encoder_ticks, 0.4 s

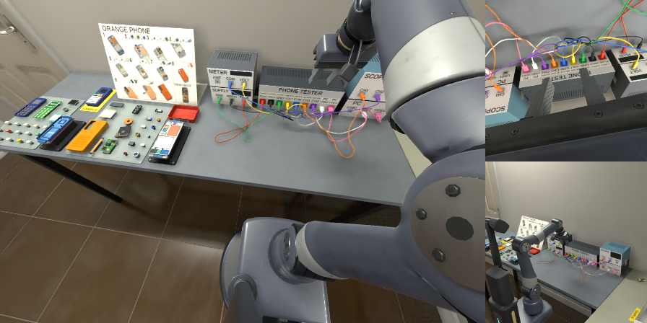R joints 2 1 77 5 77 -10, 467 2 1098, 42 6 -91, -14 99 1, 40. Torso joints 343. Base. Camera 9 163 1355, 53 7 -84, 13 -99 0
2074,2063,2925,2102,2925,1932,40,343,0,0,2048

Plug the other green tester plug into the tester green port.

2072,2065,2927,2100,2923,1934,40,343,0,0,2048
